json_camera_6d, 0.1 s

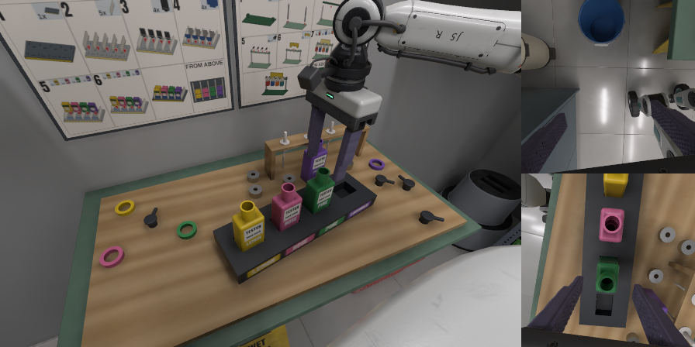R 136 -23 507, 0 75 67, -47 -59 66, 75. L -400 387 182, 0 75 67, 85 -35 40, 128. Base. Head -32 42. Camera 508, 0 -75 -67
{"right": {"position": [0.136, -0.023, 0.507], "rotation": [-0.883, 0.311, -0.351, -0.469, -0.588, 0.659], "gripper": 0.075}, "left": {"position": [-0.400, 0.387, 0.182], "rotation": [-0.530, -0.565, 0.632, 0.848, -0.354, 0.395], "gripper": 0.128}, "base": [0.000, 0.000, 0.000], "head": [-0.559, 0.729]}

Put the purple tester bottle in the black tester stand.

{"right": {"position": [0.137, -0.038, 0.508], "rotation": [-0.940, 0.228, -0.254, -0.341, -0.621, 0.706], "gripper": 0.082}, "left": {"position": [-0.400, 0.387, 0.182], "rotation": [-0.530, -0.565, 0.632, 0.848, -0.354, 0.395], "gripper": 0.128}, "base": [0.000, 0.000, 0.000], "head": [-0.558, 0.729]}
